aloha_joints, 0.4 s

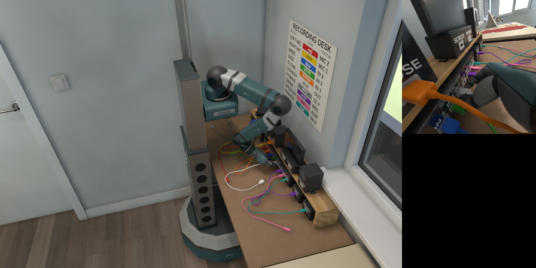R joints 44 98 127 -102 66, 304 -186 44, 77 2 -64, -2 -100 -5, 5, tips 13 33 123, 16 61 125, 6 45 62. Torso joints 773. Base. Camera -248 -1338 1219, 11 79 -60, 97 -21 -9
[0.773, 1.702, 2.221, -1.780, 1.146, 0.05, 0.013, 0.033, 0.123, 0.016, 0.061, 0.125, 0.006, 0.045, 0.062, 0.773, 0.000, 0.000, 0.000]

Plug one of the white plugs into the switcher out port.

[0.775, 1.701, 2.224, -1.784, 1.100, 0.00, 0.015, 0.061, 0.111, 0.021, 0.033, 0.112, 0.006, 0.045, 0.062, 0.773, 0.000, 0.000, -0.001]
